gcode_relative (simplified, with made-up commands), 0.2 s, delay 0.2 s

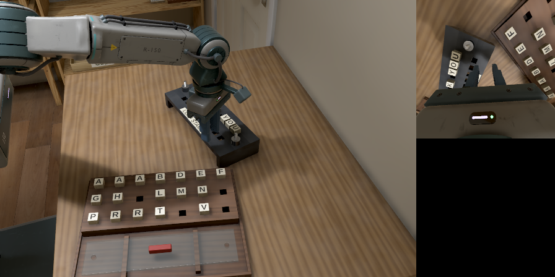R 651 -240 85, 0 0 -100, -77 -64 0, 30. Camera 449 -896 697, 21 70 -68, 95 -31 -2

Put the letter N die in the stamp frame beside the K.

G91 G1 X-20.9 Y-43.7 Z-7.5 A0.2 B0.4 C12.7 S29.8
